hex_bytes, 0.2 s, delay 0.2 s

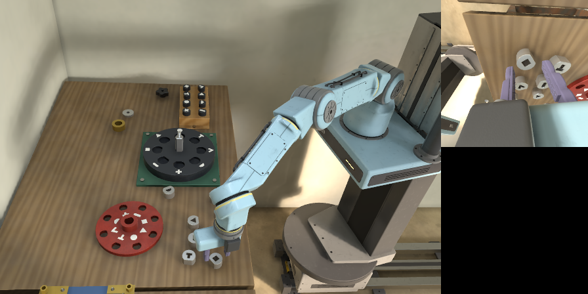R 69 831 577, -1 100 1, -95 -1 -31, 42. Camera 880, 5 65 76, 100 -7 0

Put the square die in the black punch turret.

82F80F84F804800B046AB
